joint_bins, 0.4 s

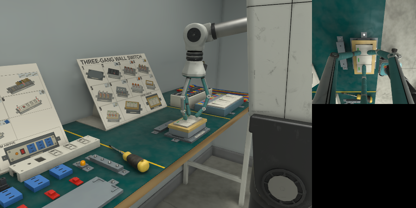R joints 28 84 -41 105 -99 77 49, 392 -445 69, 0 0 -100, -86 51 0, 41, tips 0 -17 199, 16 9 199, -39 22 199. Torso joints 397. Base. Camera -28 354 359, 57 -77 -27, -80 -59 1

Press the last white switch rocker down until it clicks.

128 129 128 127 129 127 126 42 128 128 128 128 128 128 138 122 128 128 128 128 128
